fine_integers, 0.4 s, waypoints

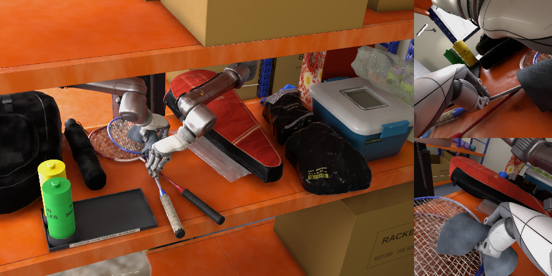R 514 -177 39, -21 -3 -98, -17 99 0, 12, tips 15 28 135, 26 55 136, 7 57 138, -11 54 131. L 678 -234 30, 1 -28 -96, -10 95 -28, 0, tips 18 -45 133, 25 -55 136, 7 -56 136, -11 -54 131. Base. Camera 1938 -735 1064, -73 40 -55, 45 89 5
51448,-17711,3866,2512,-29127,206,1201,1474,2769,13474,2649,5524,13609,735,5657,13832,-1063,5412,13101,67816,-23351,3024,1607,-31034,4467,0,1782,-4536,13265,2454,-5539,13556,733,-5629,13631,-1123,-5377,13052,0,0,0

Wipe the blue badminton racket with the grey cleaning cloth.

52859,-25178,3659,2031,-29487,219,0,2150,7905,11054,1727,2706,12110,486,3681,12701,-1064,4875,12844,67953,-23187,2375,1654,-31018,4359,0,1704,-4690,13206,2353,-5104,13395,628,-4980,13414,-1121,-5315,13074,2,2,-5
